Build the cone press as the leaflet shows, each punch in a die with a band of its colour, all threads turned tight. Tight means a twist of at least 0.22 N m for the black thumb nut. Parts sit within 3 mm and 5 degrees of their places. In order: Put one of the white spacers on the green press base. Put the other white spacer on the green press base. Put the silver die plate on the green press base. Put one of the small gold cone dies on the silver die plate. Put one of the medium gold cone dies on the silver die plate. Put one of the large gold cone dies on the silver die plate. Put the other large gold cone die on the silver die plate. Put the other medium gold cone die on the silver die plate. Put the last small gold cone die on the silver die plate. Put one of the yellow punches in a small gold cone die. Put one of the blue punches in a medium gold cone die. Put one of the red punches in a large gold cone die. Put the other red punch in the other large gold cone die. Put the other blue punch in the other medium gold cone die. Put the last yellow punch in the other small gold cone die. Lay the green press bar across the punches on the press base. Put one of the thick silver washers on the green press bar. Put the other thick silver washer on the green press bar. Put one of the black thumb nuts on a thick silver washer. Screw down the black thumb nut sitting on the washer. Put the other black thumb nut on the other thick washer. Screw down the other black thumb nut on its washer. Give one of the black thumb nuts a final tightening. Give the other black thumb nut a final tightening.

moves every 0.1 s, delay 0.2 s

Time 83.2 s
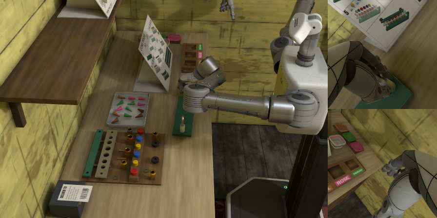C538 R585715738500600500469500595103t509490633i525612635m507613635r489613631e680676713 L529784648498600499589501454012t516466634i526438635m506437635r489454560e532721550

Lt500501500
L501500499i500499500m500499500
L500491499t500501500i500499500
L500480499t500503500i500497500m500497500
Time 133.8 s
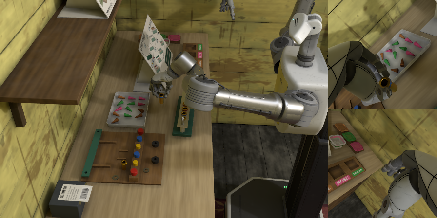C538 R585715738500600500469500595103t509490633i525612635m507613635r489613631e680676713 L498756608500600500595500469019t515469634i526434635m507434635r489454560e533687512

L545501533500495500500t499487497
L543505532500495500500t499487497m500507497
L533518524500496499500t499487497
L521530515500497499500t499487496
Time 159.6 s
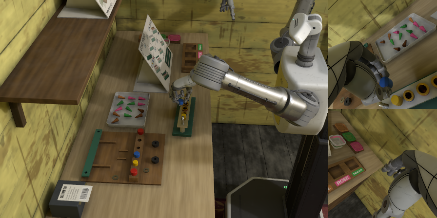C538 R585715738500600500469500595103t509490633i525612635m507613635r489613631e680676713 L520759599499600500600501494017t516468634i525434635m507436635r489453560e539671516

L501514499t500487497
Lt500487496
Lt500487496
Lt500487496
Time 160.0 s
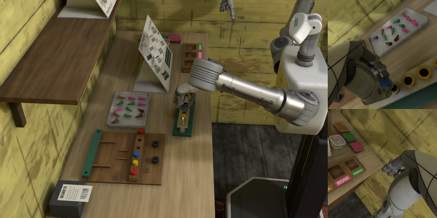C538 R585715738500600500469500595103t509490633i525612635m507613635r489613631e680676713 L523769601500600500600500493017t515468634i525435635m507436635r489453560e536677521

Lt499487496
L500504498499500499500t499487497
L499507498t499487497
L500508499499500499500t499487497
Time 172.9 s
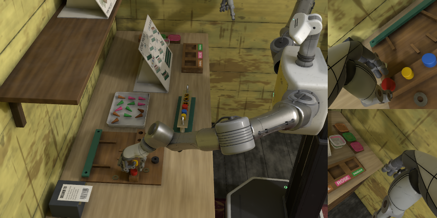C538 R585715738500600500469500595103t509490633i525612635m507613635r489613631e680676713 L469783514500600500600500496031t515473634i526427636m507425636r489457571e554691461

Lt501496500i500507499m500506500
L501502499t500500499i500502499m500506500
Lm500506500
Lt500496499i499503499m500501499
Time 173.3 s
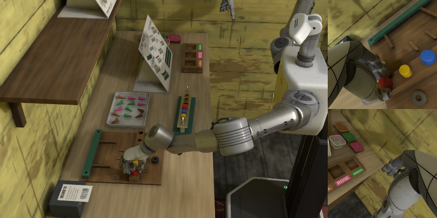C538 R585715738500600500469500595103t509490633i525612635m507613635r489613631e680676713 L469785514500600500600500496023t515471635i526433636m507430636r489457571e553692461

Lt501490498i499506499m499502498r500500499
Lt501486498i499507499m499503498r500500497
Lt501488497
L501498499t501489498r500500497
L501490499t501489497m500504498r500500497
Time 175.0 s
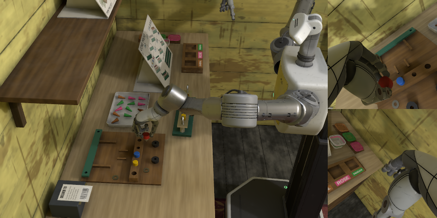C538 R585715738500600500469500595103t509490633i525612635m507613635r489613631e680676713 L483756540500600500600500495020t515469634i526434636m507432635r489454561e556672469

L528501548t500485496e485492535
L528500548t500485496e486492538
L528500548t500485496e487492540
L527501548t500485496e488492543
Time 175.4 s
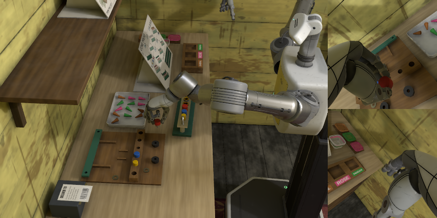C538 R585715738500600500469500595103t509490633i525612635m507613635r489613631e680676713 L494755561500600500600500495020t515469634i526434636m507432635r489453560e549669482

L528501548500501499500t500485496e490493545
L528500548t500485496e493493547
L528500548501501500500t500485496e495494548
L527501548t500485496e497495550
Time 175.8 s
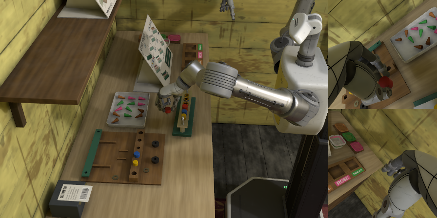C538 R585715738500600500469500595103t509490633i525612635m507613635r489613631e680676713 L505755582500600500600500494020t515469634i526434636m507432635r489453560e544666500

L527501548t500485496
L528503548t500485496
L527507546500501500500t500485496
L522517538t500485496e501509545
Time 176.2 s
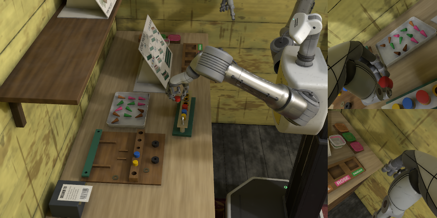C538 R585715738500600500469500595103t509490633i525612635m507613635r489613631e680676713 L516755603500600500600500494020t515469634i526434636m507432635r489453560e542664521

L516527527t499485496e499514537
L508529513t499485496
L503524503t499485496
L501513498t499485496
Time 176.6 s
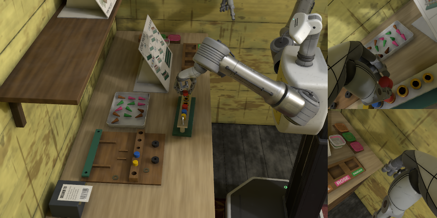C538 R585715738500600500469500595103t509490633i525612635m507613635r489613631e680676713 L526764621500600499600500493020t515469634i526434636m507432635r489453560e541670542

Lt499485496
Lt499485496
L501501499t499485496
Lt499485496
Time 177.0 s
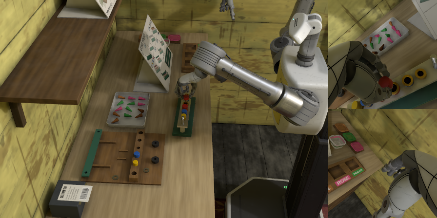C538 R585715738500600500469500595103t509490633i525612635m507613635r489613631e680676713 L526768621500600500600500493020t515469634i526434636m507432635r489453560e540672543

L500504499t499485496
L500507498501500500500t499485496
L500509498t499485496
L500508499t499485496
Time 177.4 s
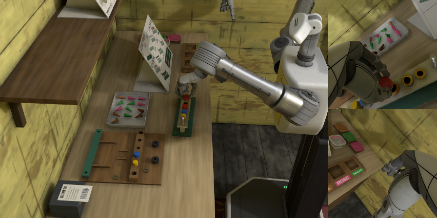C538 R585715738500600500469500595103t509490633i525612635m507613635r489613631e680676713 L526769621500600500600500493020t515469634i526434636m507432635r489453560e540673543

L501507499t499485496
L501507499t499485496
L501508499t499485496
L501507499t499485496
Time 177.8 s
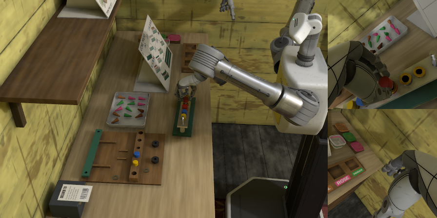C538 R585715738500600500469500595103t509490633i525612635m507613635r489613631e680676713 L526773621500600501600500493020t515469634i526434636m507432635r489453560e538676543

L501505499t499485496
Lt499485496
Lt499485496
Lt499485496
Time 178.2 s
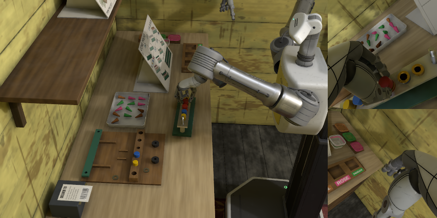C538 R585715738500600500469500595103t509490633i525612635m507613635r489613631e680676713 L526775621500600501600500493020t515469634i526434636m507432635r489453560e538678544

Lt499489497i498507498m500504499
Lt500496499i499502499m500501499
L501501499t500501500i500499500m500499500
L501502499
L501500499t500501500i500499500m500499500
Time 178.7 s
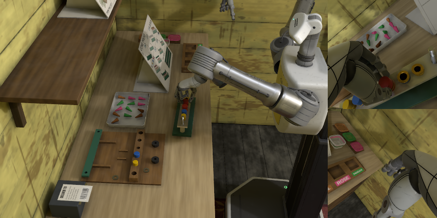C538 R585715738500600500469500595103t509490633i525612635m507613635r489613631e680676713 L526775621500600501600500493022t515470634i526433636m507432635r489453560e538678544

L500491498i500499500m500499500e505490500
L499482496t500503500i500497500m500497500
L490480483t499506500i500492500m500493500r500501503
L480483469t499507500i500490500m500492500r500501506
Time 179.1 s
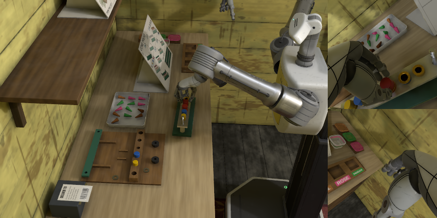C538 R585715738500600500469500595103t509490633i525612635m507613635r489613631e680676713 L525773621500600501600500493024t515471634i526432636m507430635r489453560e538677544

L473490459500499500500t499504500r500501506e498490458
L471495455t500501500m500497500r500501506e499494457
L471498455r500502505e499498456
L471500455i499500500m500499500r500502504e500500457
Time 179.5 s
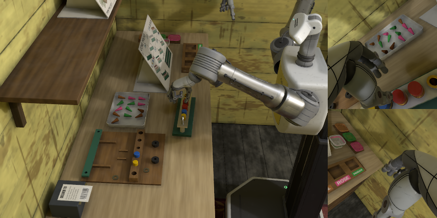C538 R585715738500600500469500595103t509490633i525612635m507613635r489613631e680676713 L517767608500600501600500493039t514478634i526422636m507422635r489455566e538672530

L471501455
L471500455
L471501455500499500500
L471500455e508501465
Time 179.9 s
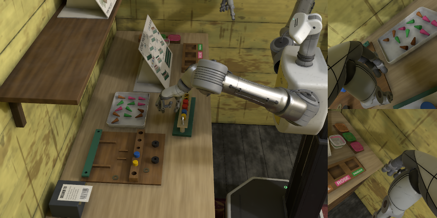C538 R585715738500600500469500595103t509490633i525612635m507613635r489613631e680676713 L502766587500600501600500493040t514477634i525422636m507421635r489457571e539672506

L471500455
L471500456
L471502455499499500500
L470502455e509503475
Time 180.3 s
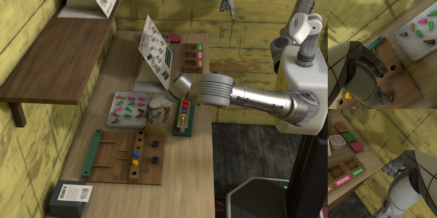C538 R585715738500600500469500595103t509490633i525612635m507613635r489613631e680676713 L491766570500600501600500494040t514477634i525422636m507421635r489457571e542673494

L471504455500499501500e509503477
L472508457e507507479
L474515460
L478521465
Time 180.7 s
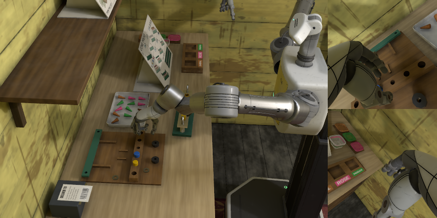C538 R585715738500600500469500595103t509490633i525612635m507613635r489613631e680676713 L479767551500600500600500495040t514477634i525422636m507421635r489457571e545676483

L487523478500499500500
L494520490
L499512497
L501505499500500501500
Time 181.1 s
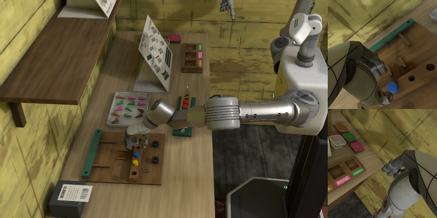C538 R585715738500600500469500595103t509490633i525612635m507613635r489613631e680676713 L471777539501600500600499496040t514477634i525422636m507421635r489457571e545684476

L502501499
hold
L501501499t500498500i500503500m500501500
L501507500t501495500i500506500m500505500
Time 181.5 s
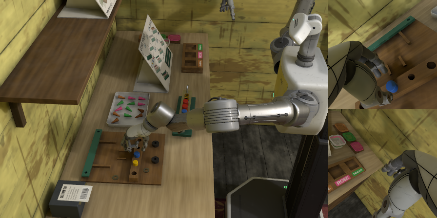C538 R585715738500600500469500595103t509490633i525612635m507613635r489613631e681676713 L471777539500600500600500496040t514477634i525422636m507421635r489457571e545685476

L501513500t501495500
L501516499t501495500i500506500m500505500e495507504
L501515499t501496500i500506500m500505500
L501512499t501496500i500506500m500505500
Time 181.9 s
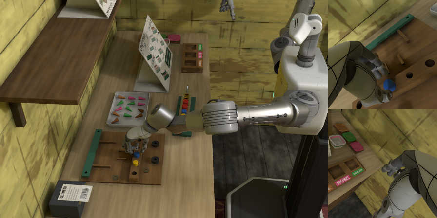C538 R585715738500600500469500595103t509490633i525612635m507613635r489613631e680676713 L471781539500600500600500496030t515473634i525427636m507426635r489457571e544686476

L500507499t501496500i500506500m500505500
L500503499t501496500i500506500m500505500
Lt500501500i500502499m500505500
Li500501499m500502500
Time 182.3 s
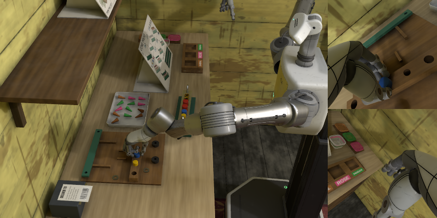C538 R585715738500600500469500595103t509490633i525612635m507613635r489613631e681676713 L471785539500600500600500496020t515469634i525433636m507431635r489457571e543689477

Lt501493498i500504498m500501499
Lt501486497i499506499m500502499r500500497
Lt501487497m500503498
L501500499t501489497r500500497
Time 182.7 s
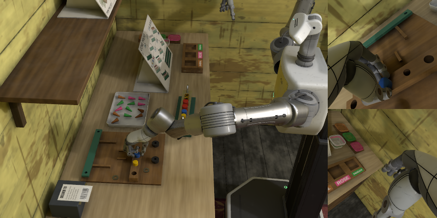C538 R585715738500600500469500595103t509490633i525612635m507613635r489613631e681676713 L471785539500600500600500496019t515469634i526435635m507433635r489457571e543689477

L501498499t501490497i499507498m500504498r500500497
L501490499t501490497r500500497
L501479499t501490497m500505498r500500497
L502464500t501489497r500499497e509473502
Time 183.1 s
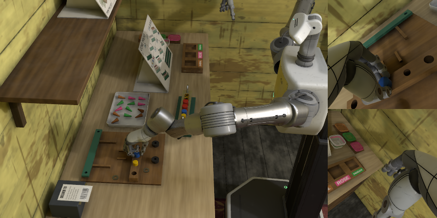C538 R585715738500600500469500595103t509490633i525612635m507613635r489613631e680676713 L471784539500600500600500496017t516467634i526435636m507433635r489457567e543689477

L504454503t501489497r500499497e512466504
L510454514t501488497i498508497r500499497e511467508
L517461526t501486497m499506498r500499498e507472513
L524472536t501486496r500499498e502477519
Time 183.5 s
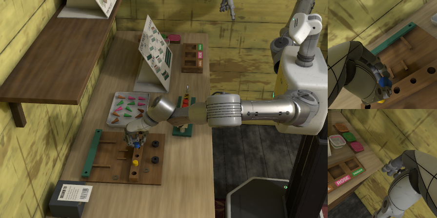C538 R585715738500600500469500595103t509490633i525612635m507613635r489613631e681676713 L472766542500600501600500496017t516468634i526435636m507433635r489456562e548676477

L527483542499501500500t501485496r500499499e497482524
L529491545t501486496r500498499e494487528
L530496545t501486496e493489530
L531498545t501486496e492491533
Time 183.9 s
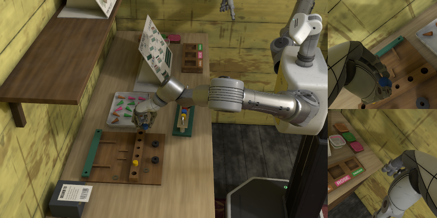C538 R585715738500600500469500595103t509490633i525612635m507613635r489613631e680676713 L481757557499600500600501495017t516467634i526435636m506433635r489455561e548670483

L531499546t501486496e492491536
L530500546501501499500t501486496e493492538
L530500546t501486496e495493540
L530500545t501486496e496494541
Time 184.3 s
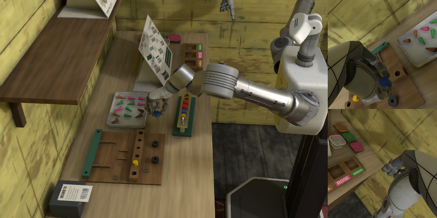C538 R585715738500600500469500595103t509490633i525612635m507613635r489613631e680676713 L494756577499600500600500495017t516467634i526435636m506433635r489453560e545666497

L530499545500501500500t501486496e498494544
L530499545t501486496e500494545
L531500545t501486496e502496546
L530499546t501486496e504497546
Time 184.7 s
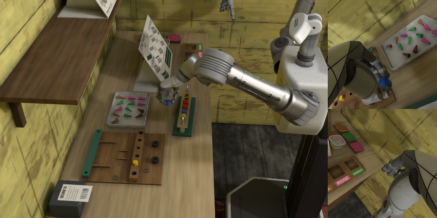C538 R585715738500600500469500595103t509490633i525612635m507613635r489613631e680676713 L507756599500600500600500494017t516467634i526435636m506433635r489453560e543663519

L530500546t501486496e506498547
L530502545500501500500t501486496e507500547
L529506543t501486496e508504546
L524517534t501486496e504512540
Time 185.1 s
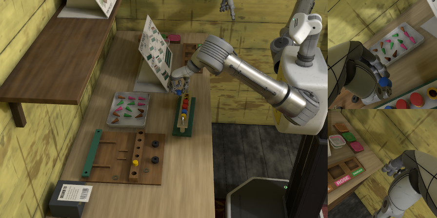C538 R585715738500600500469500595103t509490633i525612635m507613635r489613631e680676713 L518756617500600500600500494017t516467634i526435636m506433635r489453560e544662534

L517527524t500486496e500518532
L509528512t500486496e497518521
L503524503t500486496e496514511
L501513499t500486496
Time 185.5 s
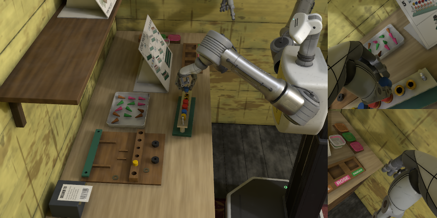C538 R585715738500600500469500595103t509490633i525612635m507613635r489613631e680676713 L527764631500600499600500493017t516467634i526435636m506433635r489453560e545667551

Lt500486496
Lt500486496
Lt500486496
L500501499501500500500t500486496
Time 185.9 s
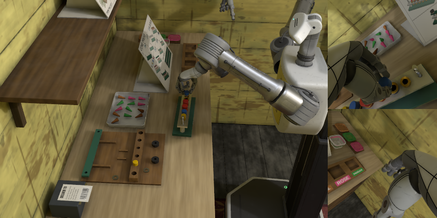C538 R585715738500600500469500595103t509490633i525612635m507613635r489613631e680676713 L527769631500600500600500493017t516467634i526435636m506433635r489453560e544671554

L500503498502500501500t500486496
L501505498504500501500t500486496
L501507498503500501500t500486496
L501509498t500486496
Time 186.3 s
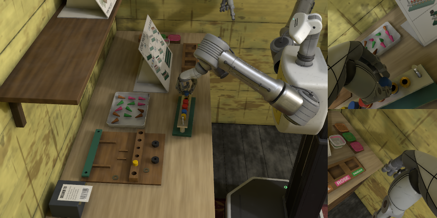C538 R585715738500600500469500595103t509490633i525612635m507613635r489613631e680676713 L527769631499600502600501493017t516467634i526435636m506433635r489453560e544671553

L501509499t500486496
L501508499t500486496
L501508499t500486496
L501508499t500486496
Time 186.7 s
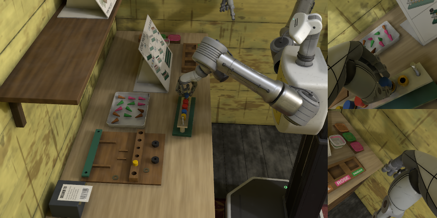C538 R585715738500600500469500595103t509490633i525612635m507613635r489613631e680676713 L527773631499600503600501493017t516467634i526435636m506433635r489453560e542674553

L501505499t500486496
Lt500486496
L501501499t500486496
Lt500486496
